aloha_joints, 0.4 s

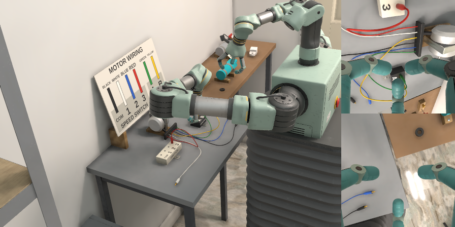R joints 117 64 -112 125 -128 96 -12, 464 -338 190, 33 -10 -94, -70 -69 -17, 60, tips 0 -37 139, 33 19 140, -33 19 139. L joints 97 26 -100 119 -136 89 97, 488 44 133, 36 -13 -92, 85 46 26, 21, tips 0 19 133, 16 -9 132, -16 -10 133. Torso joints 382. Base. Camera -302 1339 1076, 48 -71 -52, -86 -51 -9
[1.700, 0.459, -1.742, 2.080, -2.372, 1.557, 1.688, 0.15, 0.000, 0.019, 0.133, 0.016, -0.009, 0.132, -0.016, -0.010, 0.133, 2.045, 1.121, -1.961, 2.176, -2.234, 1.680, -0.214, 0.42, 0.000, -0.037, 0.139, 0.033, 0.019, 0.140, -0.033, 0.019, 0.139, 0.382, 0.000, 0.000, 0.000]

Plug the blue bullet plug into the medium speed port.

[1.760, 0.301, -1.804, 2.059, -2.309, 1.445, 1.285, 0.15, 0.000, 0.019, 0.133, 0.016, -0.009, 0.132, -0.017, -0.009, 0.133, 2.046, 1.121, -1.960, 2.176, -2.234, 1.680, -0.214, 0.42, 0.000, -0.037, 0.139, 0.033, 0.019, 0.140, -0.033, 0.019, 0.140, 0.382, 0.000, 0.000, 0.000]
